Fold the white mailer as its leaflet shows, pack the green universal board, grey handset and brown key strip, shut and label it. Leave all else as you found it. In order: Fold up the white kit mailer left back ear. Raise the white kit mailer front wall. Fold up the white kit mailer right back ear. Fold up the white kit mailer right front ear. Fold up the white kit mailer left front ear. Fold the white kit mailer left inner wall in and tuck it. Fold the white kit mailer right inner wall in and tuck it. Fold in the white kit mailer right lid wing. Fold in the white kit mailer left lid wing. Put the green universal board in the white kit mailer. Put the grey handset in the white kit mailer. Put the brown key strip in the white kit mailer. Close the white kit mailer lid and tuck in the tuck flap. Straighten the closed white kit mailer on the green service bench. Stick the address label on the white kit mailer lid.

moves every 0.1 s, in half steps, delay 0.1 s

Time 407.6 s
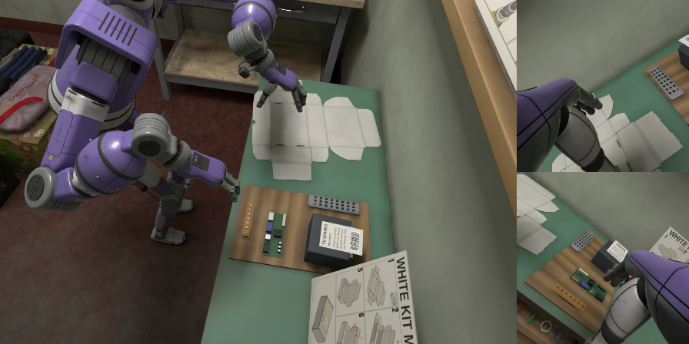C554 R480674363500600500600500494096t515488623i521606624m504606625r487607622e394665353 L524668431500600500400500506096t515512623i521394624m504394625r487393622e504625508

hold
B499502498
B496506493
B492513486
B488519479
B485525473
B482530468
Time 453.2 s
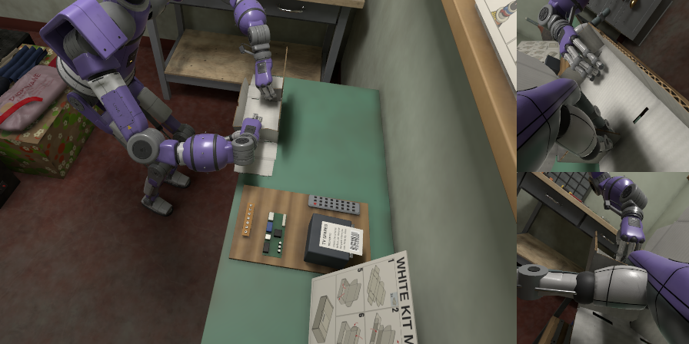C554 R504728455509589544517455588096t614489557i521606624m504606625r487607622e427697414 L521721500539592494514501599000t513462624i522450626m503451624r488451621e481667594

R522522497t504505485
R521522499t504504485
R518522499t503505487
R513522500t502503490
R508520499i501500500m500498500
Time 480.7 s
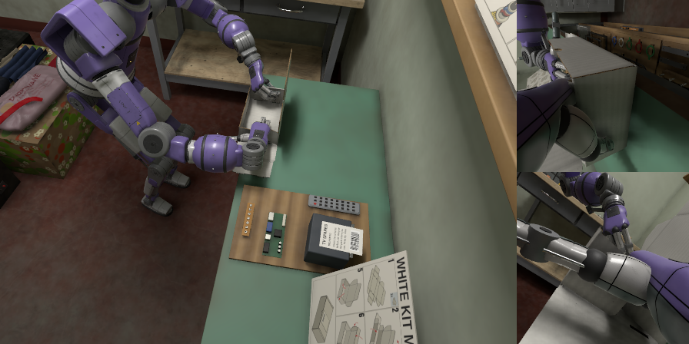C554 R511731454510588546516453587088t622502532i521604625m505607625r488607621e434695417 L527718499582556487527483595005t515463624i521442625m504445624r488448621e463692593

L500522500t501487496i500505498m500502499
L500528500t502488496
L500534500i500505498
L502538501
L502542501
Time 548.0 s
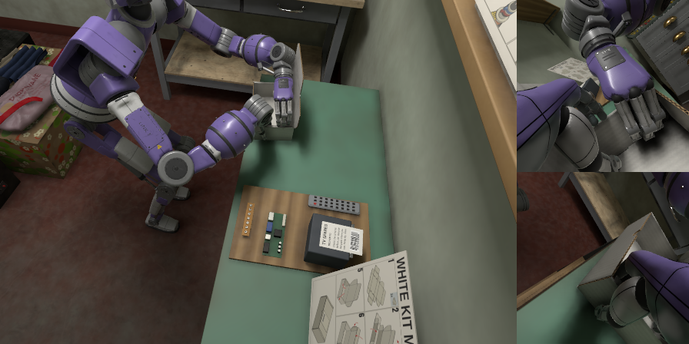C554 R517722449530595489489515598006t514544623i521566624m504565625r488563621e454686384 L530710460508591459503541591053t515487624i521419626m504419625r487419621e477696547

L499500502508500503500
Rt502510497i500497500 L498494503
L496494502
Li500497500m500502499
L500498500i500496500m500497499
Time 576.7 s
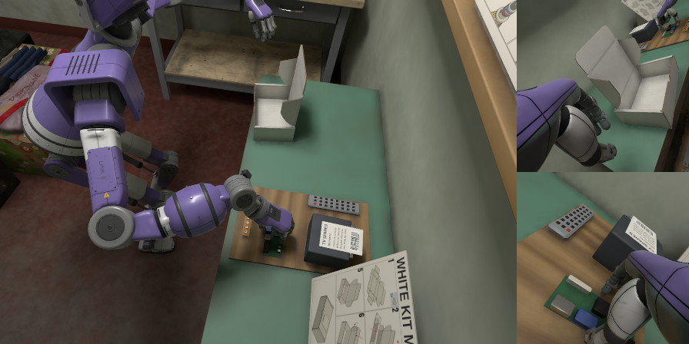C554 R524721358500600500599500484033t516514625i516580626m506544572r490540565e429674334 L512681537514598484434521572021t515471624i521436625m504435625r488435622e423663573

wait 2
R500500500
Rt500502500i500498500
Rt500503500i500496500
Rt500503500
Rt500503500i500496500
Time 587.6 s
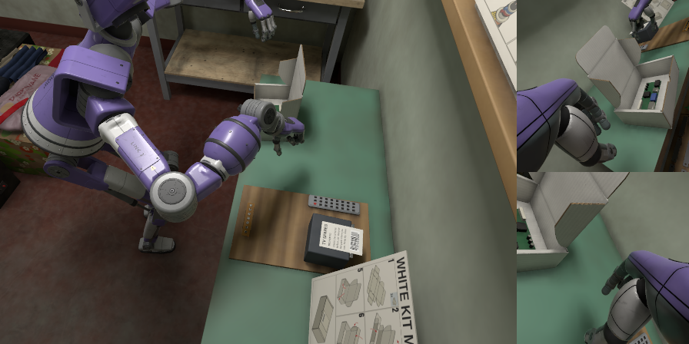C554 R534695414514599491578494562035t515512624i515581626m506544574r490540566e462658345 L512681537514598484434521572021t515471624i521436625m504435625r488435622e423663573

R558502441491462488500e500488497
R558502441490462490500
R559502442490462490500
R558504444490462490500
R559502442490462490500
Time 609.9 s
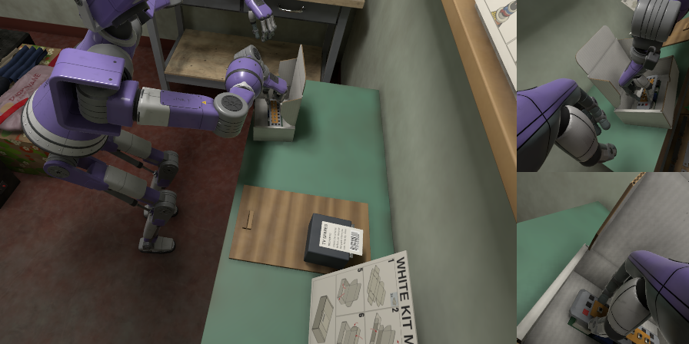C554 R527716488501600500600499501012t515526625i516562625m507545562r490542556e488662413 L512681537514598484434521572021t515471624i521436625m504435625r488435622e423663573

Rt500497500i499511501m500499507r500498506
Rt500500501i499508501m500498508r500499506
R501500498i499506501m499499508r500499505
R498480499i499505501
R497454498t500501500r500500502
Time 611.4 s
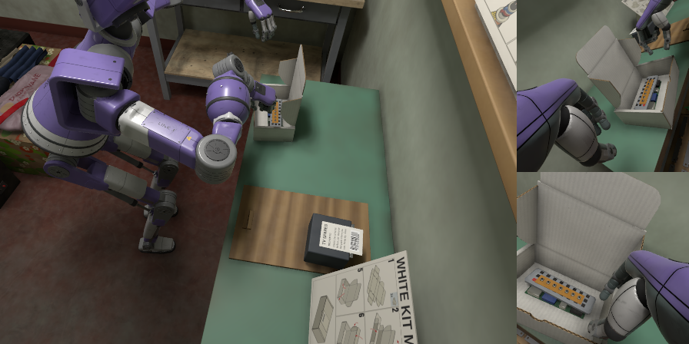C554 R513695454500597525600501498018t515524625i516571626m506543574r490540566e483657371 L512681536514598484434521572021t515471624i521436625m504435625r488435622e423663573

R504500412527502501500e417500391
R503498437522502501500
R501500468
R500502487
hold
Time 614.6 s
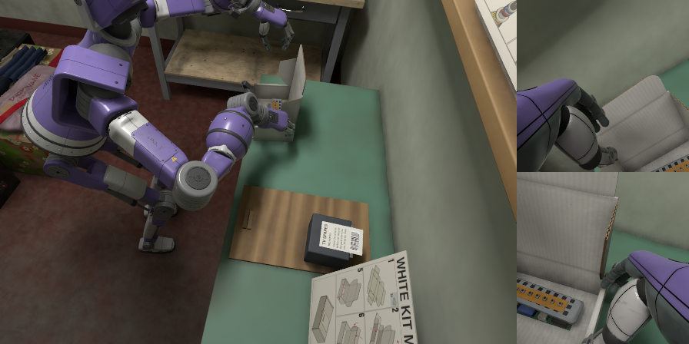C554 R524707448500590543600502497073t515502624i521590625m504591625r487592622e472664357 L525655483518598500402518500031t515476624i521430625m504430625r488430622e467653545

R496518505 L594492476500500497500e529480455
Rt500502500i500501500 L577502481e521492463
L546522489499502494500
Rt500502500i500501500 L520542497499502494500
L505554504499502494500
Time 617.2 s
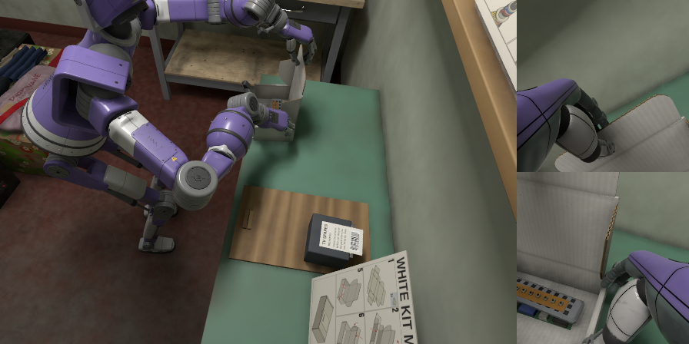C554 R524707448500590543600502497073t515502624i521591625m504591625r487592622e472664357 L543663478522598500402522499011t515466625i521439625m504441625r488441622e473656535

Lt499495500i500504500m500505500r500505500
Ri500503499 Lt499495500i500504500m500505500r500505500
Rt501508500i500499500m500498500 Lt500500499i500505500m500502500r500500499
Rt501514500i500496500m500496500 Lt500500499i500505500m500500499r500500499
Rt501516500i500494501m500496500 Lt500498499m500502499r500502499
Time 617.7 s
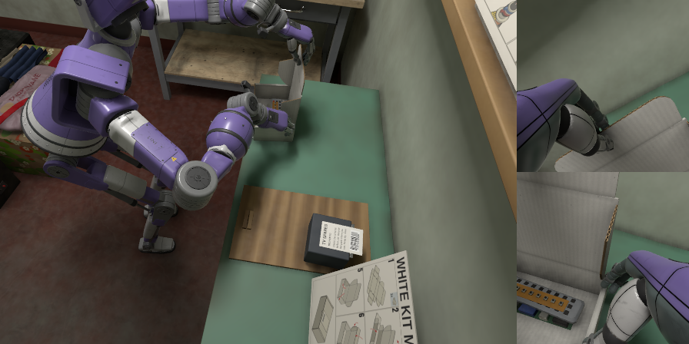C554 R524707448499590543600502497073t515503624i521591626m504590625r487592622e472664357 L543663478522598500402522499002t515462625i521445625m504446626r487446622e473656535

Rt501513500i500495500m500498500 Lt501482494i499506497m500505498r500502499
Rt501509500i500496500m500501500 Lt503468486i499513493m501509496r501504499
Rt501506500i500498500 Lt505459478i499519489m501512494r501505498
Rt501505501m500502500 Lt505462479
Rt500504501 L502502501501500496500m501513493r501507497
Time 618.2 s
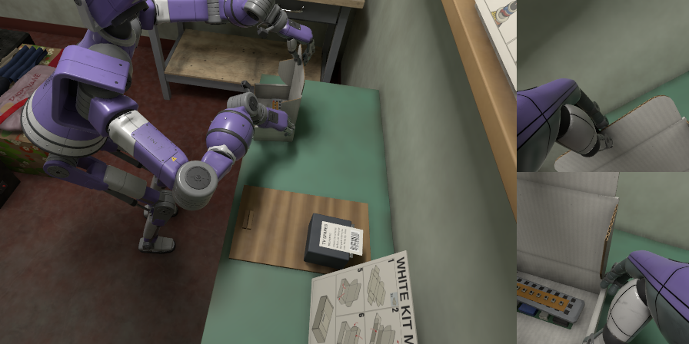C554 R524707448500590543600502497070t515503624i522590626m504588625r487592622e472664357 L543663478521598500402521500000t515459624i521447625m504447626r488445622e473656535

Rt500503501i499500500m500502500 L502502501501500486500i500520490
L499502502500500477500
Rt500502500i499501500 L496502502501498473500
L496504502499498472500
Rt501503500 L497504500500500470500
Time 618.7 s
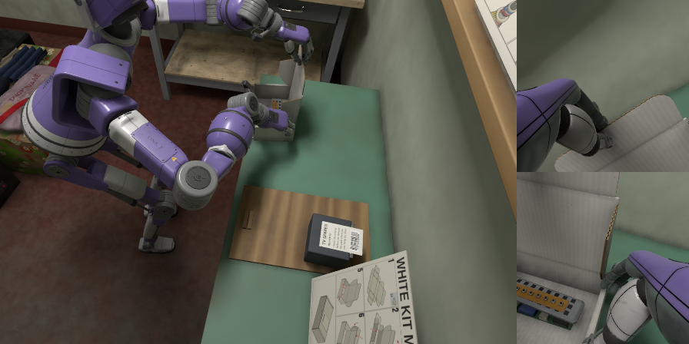C554 R524707448499590543600502497072t514503624i521589626m504590625r487592622e472664357 L543663478534594500406534500000t515459624i520447625m507447626r488445622e470659538

L494506501500500470500e479522521
Rt501502500 L492506501500498470500
L492508501499498469500t505464480m498515492r501509496
L492510501499500469500
L489512502500500470500
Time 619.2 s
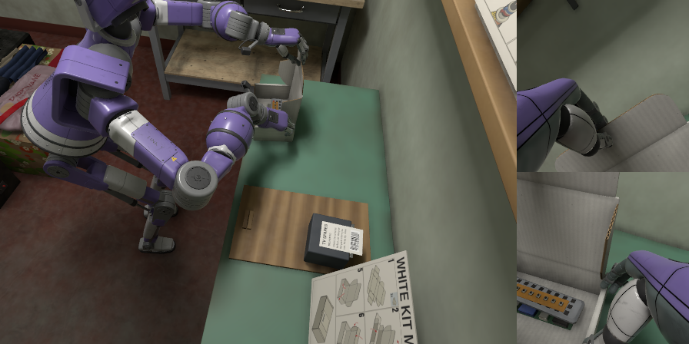C554 R524707448500590543600502497072t514502624i521589626m504590625r487592622e472664357 L541664478558581500419558500000t515458624i520446625m505446626r487444622e465666543

L489514502500498470500m504513493r502510495
Ri500501500 L490518503501498468500
L490522503500498470500e473536509
L489526502500498470500t506466481i499523488m501515491e472536507
Rt500501501 L489530502499498469500e469538504
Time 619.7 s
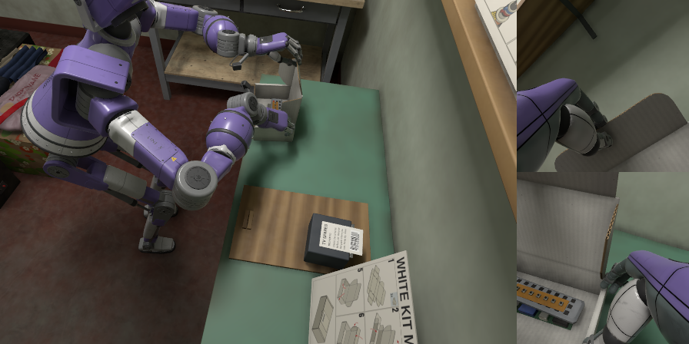C554 R524707448500590543600502497072t515503624i521590626m504590625r487592622e472664357 L538665478578563500437578500000t515457624i520445625m505445627r488443622e458675546

L492538501500498470500
L492548501499498472500
L492558501498500476500t505467482
L494564501499500482500
Rt500502500 L500552500500500490500i499521490r500507496
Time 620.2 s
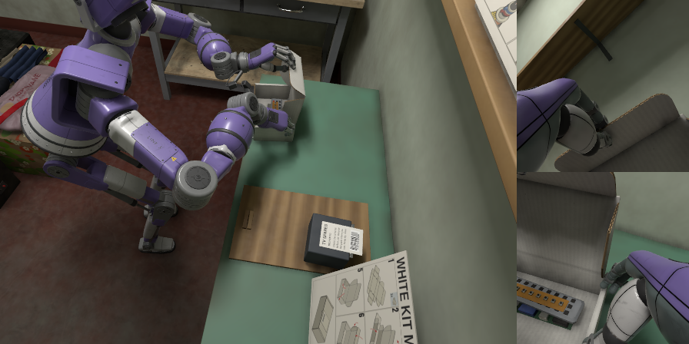C554 R524707448499590543600502497072t515503624i521590626m504590625r487592622e472664357 L535671478592539500461592500000t515457624i521446625m505446626r488445621e449684547

L504532501500498497500
Rt501503500 L506518499t505464480i499519491m500514493r500504498
Lt505463480r501503499
Rt500502500
L503516500t503480492i500510496m503508496r500501499
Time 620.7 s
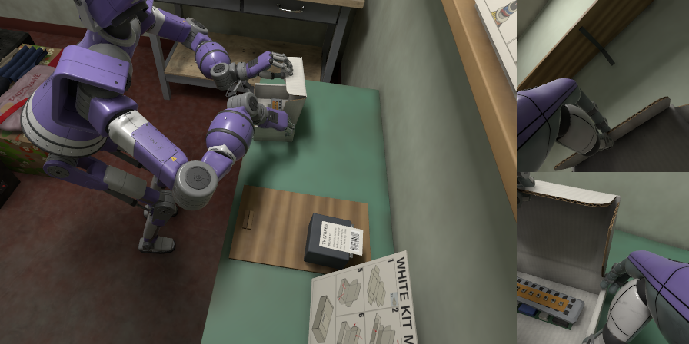C554 R524707448500590543600502497072t515503624i522590626m504590625r487592622e472664357 L534676478594533501467594500000t515459624i520448624m501446626r488448620e447688546

L498522493498500509500t501500500i499500500m502501499r499500500
Rt500501501 L493526490499500514500t500501500i499499500m501500500r500499500
L491528488499500517500t500501500i499499500m501499500r500499500
L492526491498500519500t500500499i500500499m501500499r500498500
L494524495498500519500t500501499i500500499m501500498r500497500e503496502
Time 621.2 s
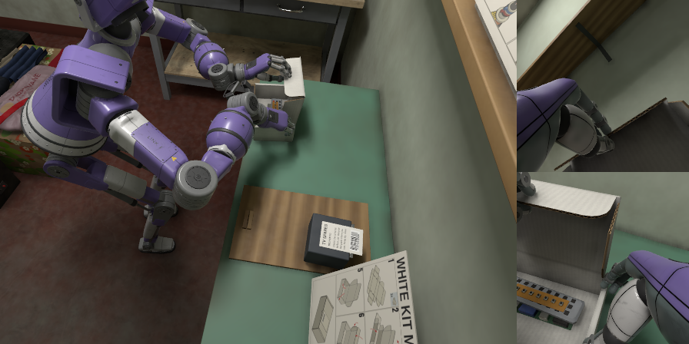C554 R524707448500590543600502497072t514503624i521590626m504590625r487592622e472664357 L532679477593538501462593500006t514463625i520443626m502442627r487446620e446689546

Rt501502500 L494522498498500519500t501507499i500493499m501496498r500491500
Rt501505500i499500500m500499500 L496522499500500520500t501513498i501486499m501490498r500486501
Ri499499500 L496522499500500520500t501518498i501479498m501488497r500482501
L497520500500500520500t500513500i501479499m502488498
Rt501503501i499500500 L497520500498500519500t500506501i501488500m503492498
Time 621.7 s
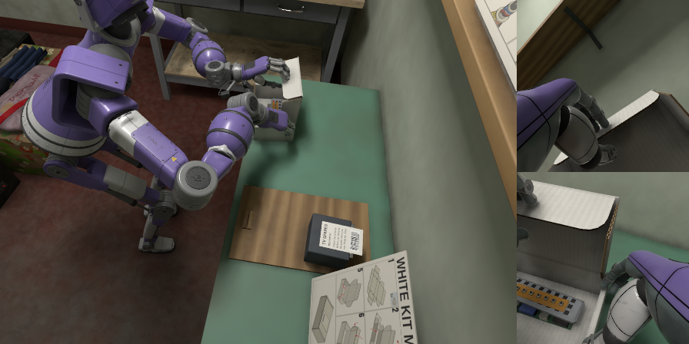C554 R524707448500590543600502497071t514503624i521590626m504590625r487592622e472664357 L529683476586550501450586500034t515476623i520429624m503427625r487431621e447688546

Rm500501500 L497520500498500519500i500501501
Rt501502500 L496520499501500518500i500508501m502501499
Ri500501500 L497518500501500516500t500499500m500504500r500502500
L496510502499500517500i500508501m500505501
L495500506500500520500i500509500m500505501
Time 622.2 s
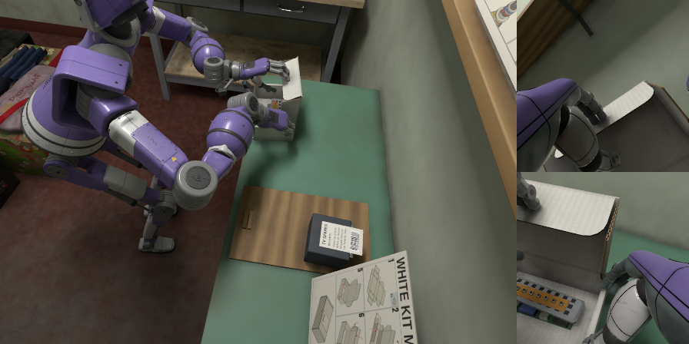C554 R524707448500590543600502497072t514503624i521590626m504590625r487592622e472664357 L527686476579561500439579500049t515482624i521418625m506419623r487424621e447687547

Rt500501501 L491484508501500526500i500509500m499504501e520470510
L486472512500500533500i500508499
L486460512501500536500i500507500m499501501
L489456512501500538500m499501501
L501450508500500540500i500503500
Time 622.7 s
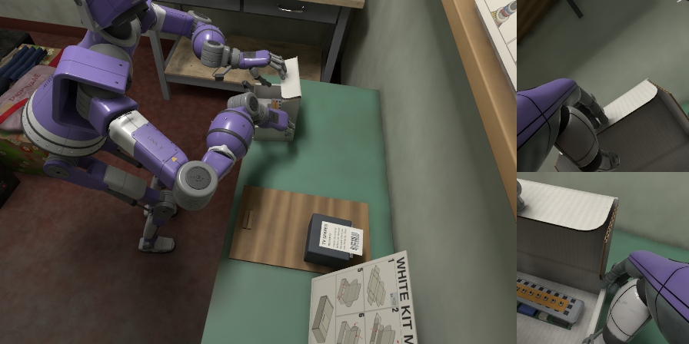C554 R524707448499590543600502497072t515502624i522589626m504590625r487592622e472664357 L523681478564577500423564500041t515482624i521427625m505424625r487424621e452680548

Rt500503500i499501500 L519442505500500540500i500501499
Rt501504500i499500500m500499500 L529440502499500537500i500499499
L530444500499500534500i500497500e552440472
L524452501500500530500i500496501
Rt501503501 L520464500500500523500
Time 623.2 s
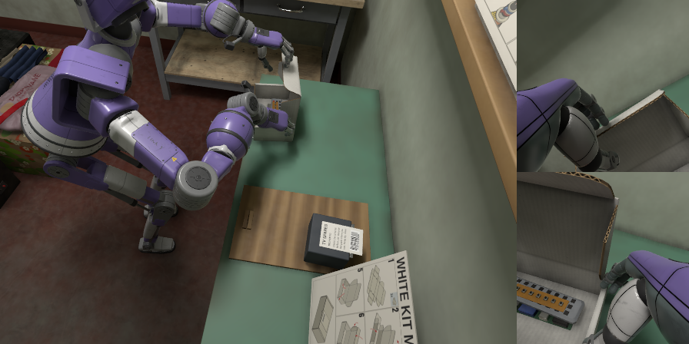C554 R524707448500590543600502497072t514503624i521590626m504590625r487592622e472664357 L526668479535594500406535500040t515481624i521428625m504425626r487424621e465667543

Ri499501500m500501500 L513480500500500513500i500498500
Rt501502500 L507492500501500506500
hold
hold
hold
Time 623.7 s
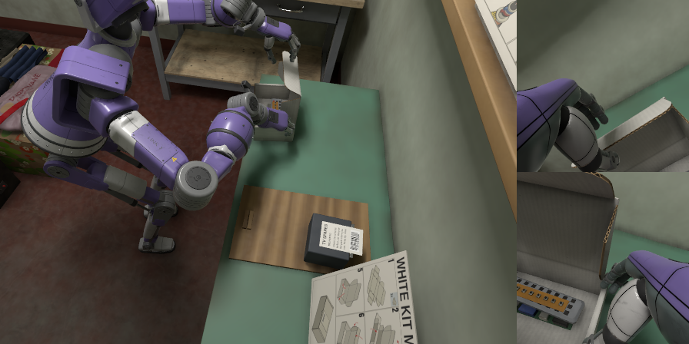C554 R524707448500590543600502497072t514502624i521590626m504590625r487592622e472664357 L528662479524597501403524500041t515481624i521425625m504425626r487424621e469661539

hold
L514504501498500509500
L529508502499500517500
L542512501499500524500
L546516499499500527500
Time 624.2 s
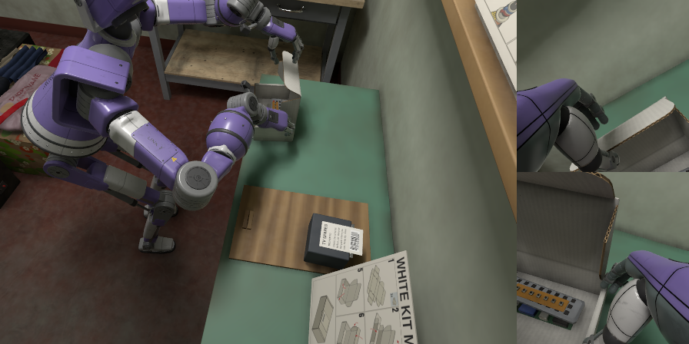C554 R524707448500590543600502497072t515503624i521590626m504590625r487592622e472664357 L531663479517599500401517500042t515481624i521425625m504425626r487424621e470660538

L542516501499500527500
L532520501501502526500
L519524502499500524500
Rt500501501 L504532501499500524500
L494538501500500520500
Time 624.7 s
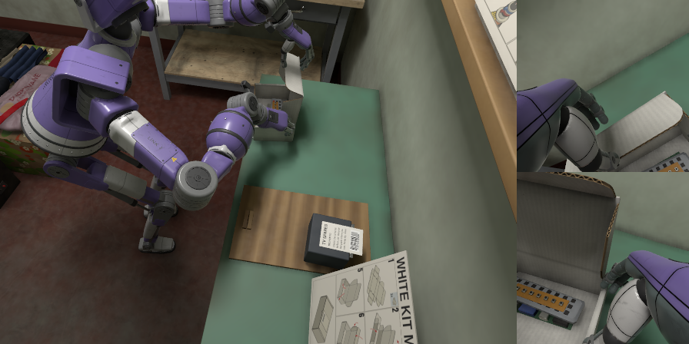C554 R524707448500590543600502497072t515503624i521590626m504590625r487592622e472664357 L537668479492600500400492500043t515482624i521425625m504425626r487424621e475656530

L489546502499500517500
L479554501501500508500
L466570502502500501500i500497501m500497501
Rt500503500 L463580502502500494500i500491503m500492503e467552537
Rt500503500i500499500m500499500 L463582502501500488500i500483505m500486505
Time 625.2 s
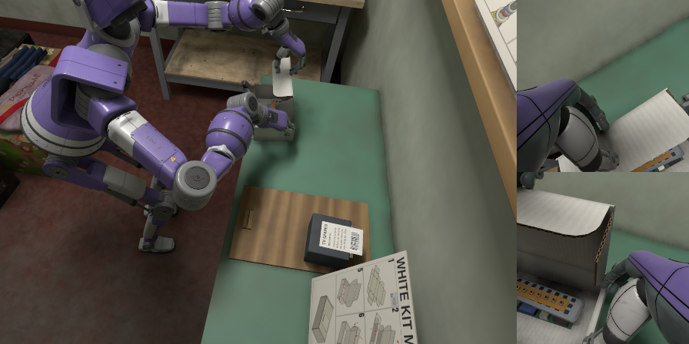C554 R523707448500590543600502497071t515504625i521591626m504590625r487592622e472664358 L532675479488599499401488500027t515482624i521442620m504439620r487424621e474660531

L470574503502500484500i501472508m500482506
Rt500501500 L476556505502498481500i501461512m500496501
R500518503 L480534503501500478500i500484502m500501500
Ri500501500m500501500 L478522503501500476500t500495500i500503499m500503500
Rt500502500 L480522503501500476500t500494500i500508499
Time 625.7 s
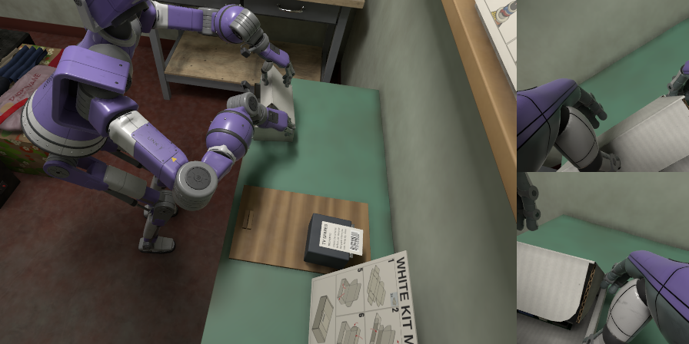C554 R524707448500590543600501497071t515503624i521590626m504589625r487592622e472664357 L524686479505600500400505501050t515485624i521417627m504423626r487424621e465670539

L480524500499500474500t500494500i500506499
Rt500501501 L482524501501500476500t500494500
L482524501499500474500
L484524501499500474500
Rt500501500 L484524501499500474500
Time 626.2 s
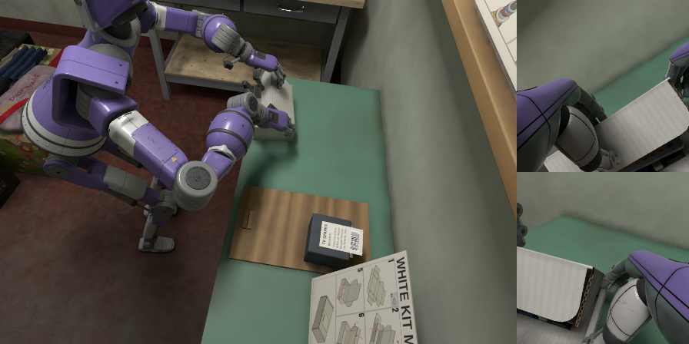C554 R524707448500590543600502497072t515503624i521589626m504590625r487592622e472664357 L520691479527596500404527500041t515480624i521425625m504425626r487424621e457677545

Rt500503500i500501500 L484526501501500476500
Rt500505500i500499500m500499500 L484528501499500474500t500499500
Rt500504500i499500500 L484530501499500474500e462522517
L486532502498500476500m500501499
Rt500503500 L487534500499500479500i500501500
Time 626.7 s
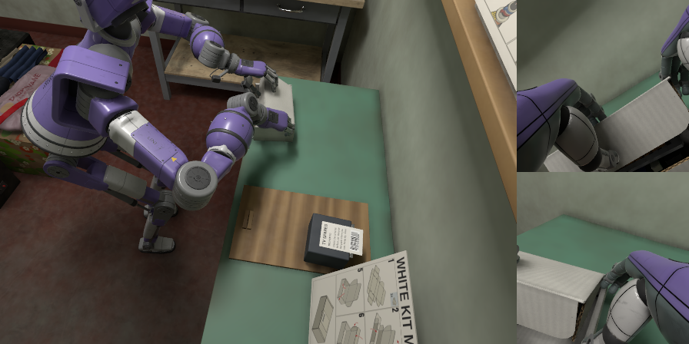C554 R524707448500590543600502497071t515503624i521590626m504590625r487592622e472664357 L516697479547588500412547500041t515480625i521424625m504424626r487424621e448683549

Rt500502500i500501500m500501500 L490534500501500483500t500500499
L494524501501500488500
Lm499501500
hold
Rt500501501 Lt501496500i500502500r500505500
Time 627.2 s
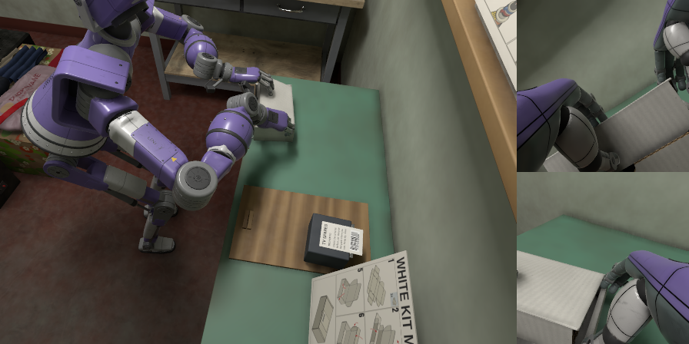C554 R524707448500590543600501497072t515503624i521590626m504590625r487592622e472664357 L514701479556583500417556500043t515483624i521424625m504425625r487424621e442688550

L502504501499500502500t501492500i500504500m501501500
L502502501500500507500
L499500502499500514500m501502500r500501500
L497500500500500520500t500493499i500504499
L496500499500500523500t500493499i500505499m500503500
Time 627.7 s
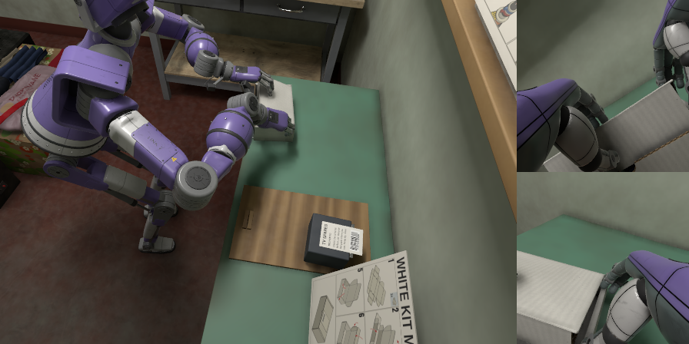C554 R524707448500590543600502497072t515503624i521589626m504590625r487592622e472664357 L514701479551586500414551500041t515480624i521425626m504424625r487427622e443687550

L496498499499500524500t500496499
L494500501499500524500t500498500i500503500m500503500
L494506501500502523500t500501500i500502500e518484499
L494510501500500523500t500505501i500499500m500501500r500497500
L496514502499500522500
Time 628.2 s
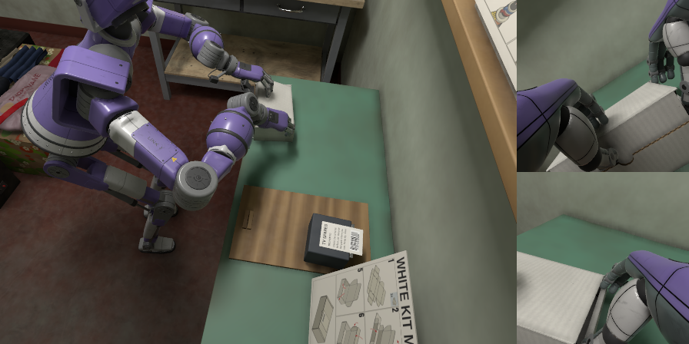C554 R524707448500590543600502497072t515502624i521589626m504590625r487592622e472664357 L511701479533595500405533501038t515478624i521426625m504423626r487428621e448684549

L497516500500500520500i500499500
L497518500501500516500t500501500m500504499
Rt500502500 L497520500500500513500m499505499
L494524501
R498514503t500503500i500501500 L496524502499500504500m500504499
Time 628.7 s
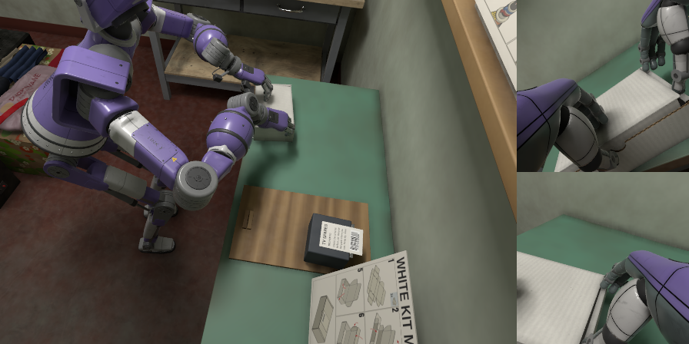C554 R524707448500590543600502497072t515502624i521589626m504590625r487592622e472664357 L510705479519598500402519501042t515481625i521425625m504424625r487425622e450683548

R495498496 L499518502m500504499
R494476488t500502500 L506508502500500503500
R494454478500498497500 L521496506500500507500
R491446468498492496500t500498500 L540486510500500513500m500499500
R486458459495482494500 L558478514499500517500m500497501
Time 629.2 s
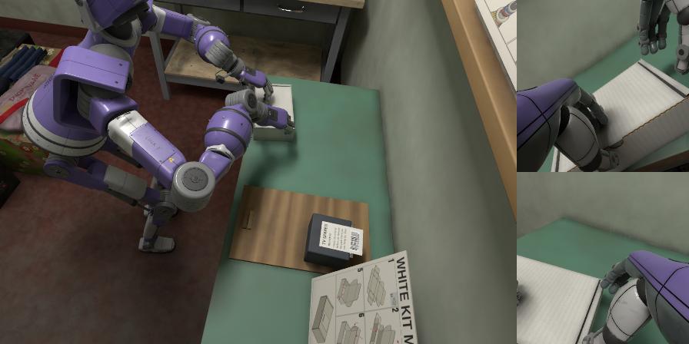C554 R523701445500591542600501498070t515505624i521590626m504590625r487592622e471662355 L511708480515599500401515501040t515481625i521425625m504428624r487425622e450684548

R482472454494472491500 L562476514499500517500e539466485
R479482449493466490500 L556478512499500517500
R477482447492464487500 L544482511500500513500
R476480446492464487500 L525490507500500507500
R477480447491464488500
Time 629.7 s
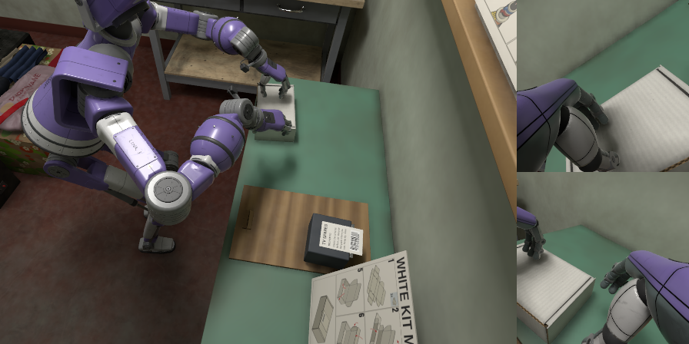C554 R517694432499593536597492524072t515503624i521590626m504590625r487592622e460655343 L524703483500600500400500501042t515482625i521425625m504425625r487425622e459677544

R476480449493466490500
R476482449493466490500 L500500500
R476482446492464487500
R477482447492464487500
R477480447491464488500
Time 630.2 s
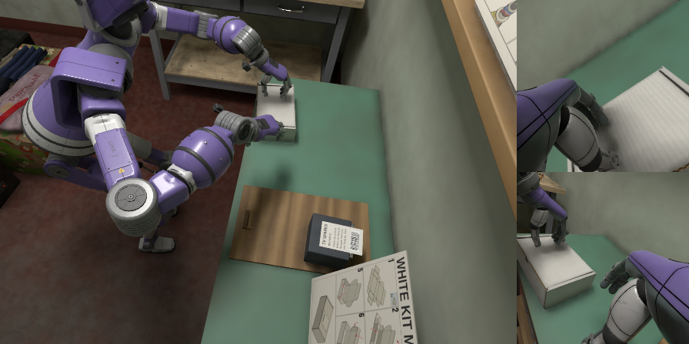C554 R511689418499596529583484554072t515503624i521590626m504590625r487592622e446648333 L525702483500600500400500501042t515482625i521425625m504425625r487425622e459676543

R476480449491464488500
R477482447491464488500
R476482446491464488500
R476482449493464490500
R476484449493466490500
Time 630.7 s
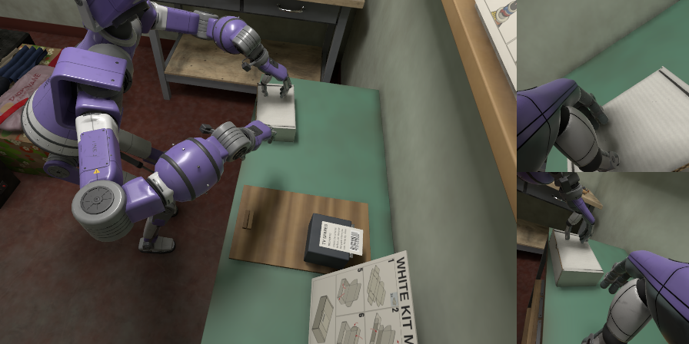C554 R505684405502598522560481578072t515503624i521590626m504590625r487592622e434644328 L525702483500600500400500501042t515482625i521425625m504425625r487425622e459676543

R478484450491466488500
R479486454493470490500
R485486464494474491500
R488490476496482495500
R494496488497490498500
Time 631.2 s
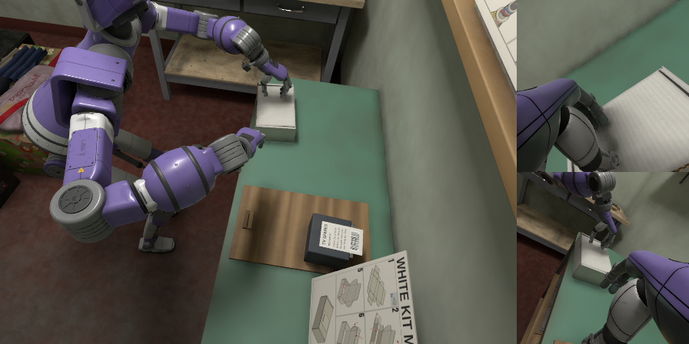C554 R500680393506598517536482592072t515503624i521590626m504590625r487592622e427641327 L525702483500600500400500501042t515482625i521425625m504425625r487425622e459676543

hold
R498500499
hold
R500500500
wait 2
R502502501 L498500499
hold
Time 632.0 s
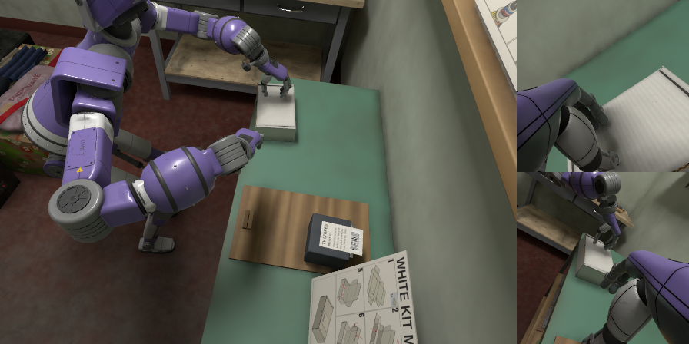C554 R499680392506598516533482593072t515503624i521590626m504590625r487592622e427641326 L525702483500600500400500501042t515482625i521425625m504425625r487425622e459676543

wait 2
Lt500502500i500497500m500499500
Lt500514501i500483499m500490500r500496500
Lt500534496i500466493m500472496r500485500
Lt500546486i500458487m500456488r500464494
Lt500539482i500464484m501459485r500455486
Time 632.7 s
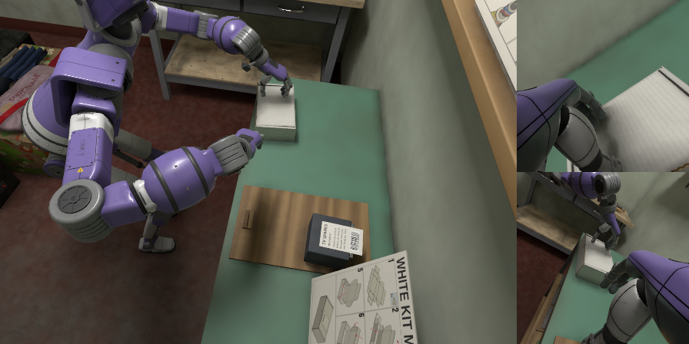C554 R500680392506598517533482593072t515503624i521590626m504590625r487592622e427641327 L525702483500600500400500501071t515496625i521408624m503414625r487420622e459676543

Lt499522486i500478488r501466487
Lt500509492i500490493m500487492
Lr500490494
Lt501502498m500497498
L503512500
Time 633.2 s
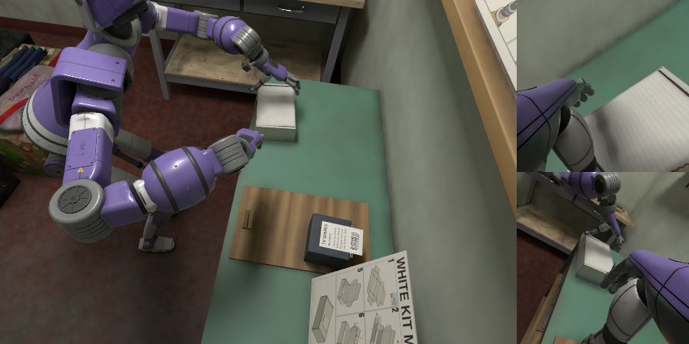C554 R500680392506598516533482593072t515503624i521590626m504590625r487592622e427641327 L525702483500600500400500501096t515536607i521371607m504371609r488373608e459676543

L510532500500504500500
L512544501500506500500r500500499
L509542502500504500500
L504538501
L503530500
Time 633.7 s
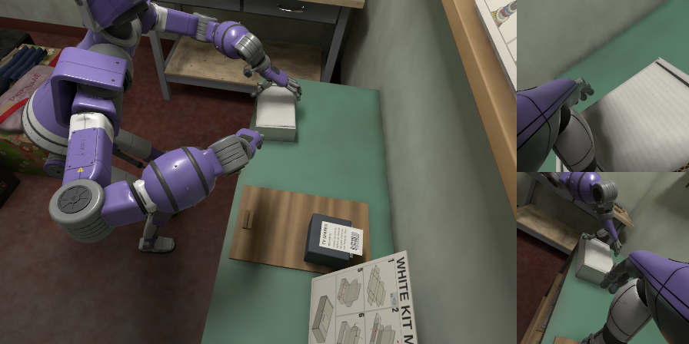C554 R500680392506598516533482593072t515503624i521590626m504590625r487592622e427641327 L526710483500600500400500504096t515536606i521371607m504370608r487369604e457679543

L501520498
L500510500
hold
hold
hold
Li500505505m500505505r500505505
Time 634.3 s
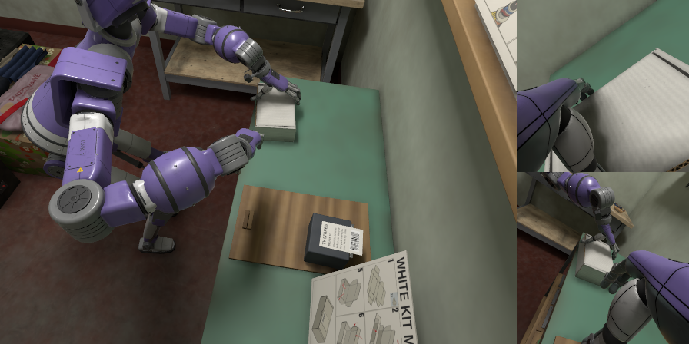C554 R499680392506598517533482593072t515503624i521590626m504590625r487592622e427641327 L527714483499600500400499504096t515537606i521370607m504370608r487369604e457681543

Li500511509m500511509r500511509
Li500512510m500512510r500512510
Lt500498502i500503502m500502501r500505504
Lt500494504i499501499m500497496
Lt500494505
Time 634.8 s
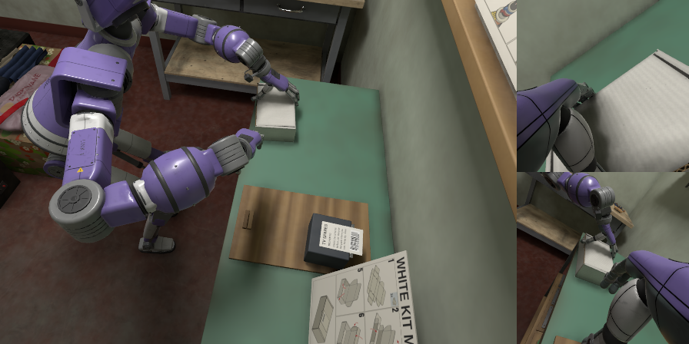C554 R500680392506598517533482593072t515503624i521590626m504590625r487592622e427641327 L527714483500600500400500504096t516536606i521376613m504378616r487378613e457681543

L500506500500504500500
L506504499500512500500i500501501
L510504500500520497500t499496502i501502501
L513504500500528497500t498496502
L514504498501534498500t497496502
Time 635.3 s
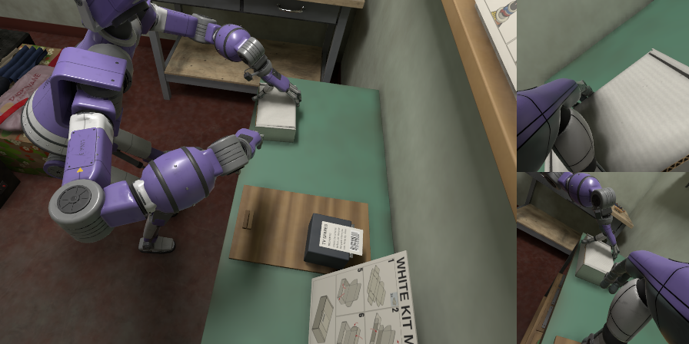C554 R499680392506598517533482593072t515503624i521590626m504590625r487592622e427641327 L528714483500600500401500514096t517536607i520375611m504375612r487378612e457680543

L516504499501538498500e502482514
L517504498498542499500r501500500
R500500500 L517502498498542499500i502503502
L515502496498542499500
L515502496500542497500
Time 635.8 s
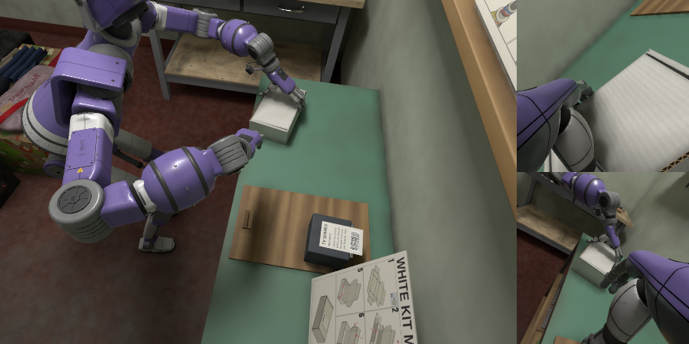C554 R499680392506598516533482593072t515503624i521590626m504590625r487592622e427641326 L532714482499600500411499545096t516536607i521375611m504375612r488378612e458676545

L516504495500542497500r499500500
L516504495498542499500
L515504494498542499500
L515502494498544499500r500502501
L513502492498544499500
